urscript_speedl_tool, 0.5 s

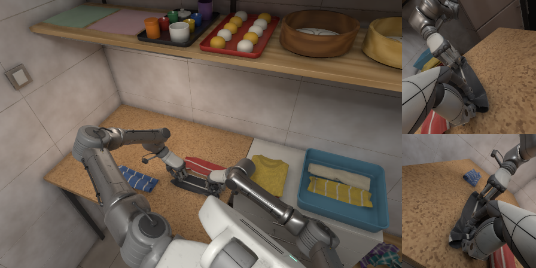R 13 990 641, -5 100 2, -91 -6 41, 10, tips 17 39 132, 25 67 134, 7 65 134, -11 44 63. L -167 991 724, 5 100 -2, -91 5 41, 7, tips 17 -42 131, 25 -64 134, 7 -65 133, -11 -44 67. Base. Camera 1806, -4 69 72, 100 5 0

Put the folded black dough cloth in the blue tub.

speedl(in_tool([0.000, 0.000, 0.000, 0.00, 0.00, 0.00]), a=5) # right
rq_move(217) # right
set_thumb([0.000, -0.005, 0.003]) # right
set_index([0.001, 0.002, 0.001]) # right
set_middle([0.000, 0.001, 0.002]) # right
set_ring([0.000, -0.003, 0.010]) # right
speedl(in_tool([0.000, 0.000, 0.000, 0.00, 0.00, 0.00]), a=5) # left
rq_move(220) # left
set_thumb([-0.001, 0.014, 0.005]) # left
set_index([0.002, -0.003, 0.002]) # left
set_middle([0.000, -0.001, 0.002]) # left
set_ring([0.000, -0.001, -0.004]) # left
set_base([0.000, 0.000, 0.000])
